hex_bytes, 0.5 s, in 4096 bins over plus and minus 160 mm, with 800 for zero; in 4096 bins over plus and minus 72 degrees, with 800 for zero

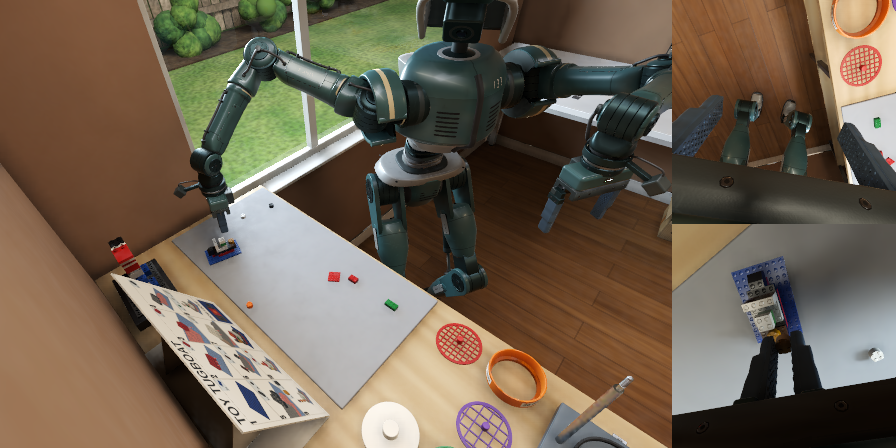R -354 708 764, -3 100 -8, -44 6 90, 14. L 433 486 518, 0 100 0, -96 0 -28, 110. Base. Camera 797, -3 68 73, 100 4 0

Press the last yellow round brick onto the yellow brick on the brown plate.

7A477C84381380D7C1FF0800800800800800800000800800800
